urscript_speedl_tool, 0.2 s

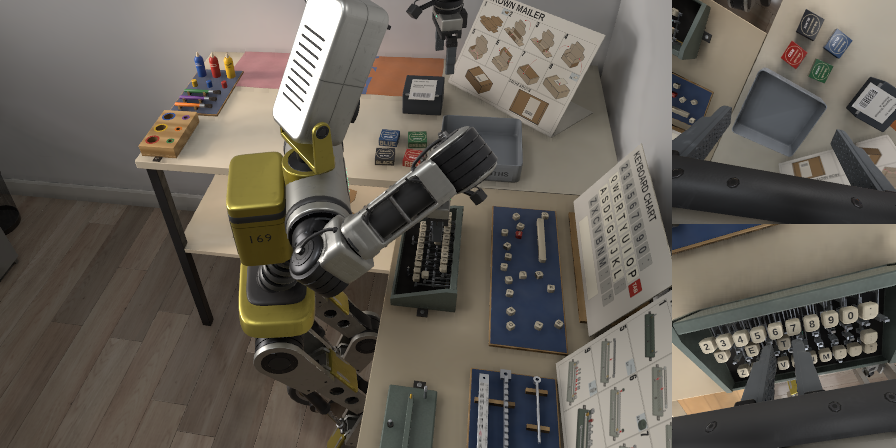R 164 972 977, 0 100 0, -20 0 -98, 20. L 215 735 1344, 0 100 0, -7 0 100, 110. Base. Camera 1051, -5 69 72, 100 7 0

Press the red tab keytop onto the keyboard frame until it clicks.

speedl(in_tool([0.082, -0.039, -0.029, 0.01, 0.01, 0.05]), a=5) # right
rq_move(209) # right
speedl(in_tool([0.000, 0.000, 0.000, 0.00, 0.00, 0.00]), a=5) # left
rq_move(0) # left
set_base([0.000, 0.000, 0.00])
